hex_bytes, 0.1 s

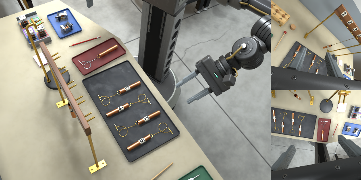R -169 595 720, 0 100 0, -81 0 59, 110. L 182 700 422, -75 61 -26, -60 -47 65, 49. Base. Camera 1080, 4 85 52, 100 -4 0

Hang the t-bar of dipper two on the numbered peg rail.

80080080080080080000081183D8E77718C27F18D9800800800
